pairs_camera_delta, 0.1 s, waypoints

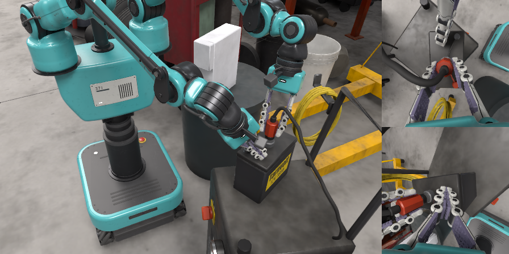R 184 69 824, 53 48 70, -75 65 12, 0. L 219 -1 837, -13 89 45, -86 -32 40, 31. Camera 1445, 0 -77 -64

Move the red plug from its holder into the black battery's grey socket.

R: position x=+0 y=+2 z=+2 rotation rx=+0.1 ry=-0.2 rz=+0.2 | L: position x=-1 y=+3 z=+2 rotation rx=-0.4 ry=+0.2 rz=-0.2 grip=-9
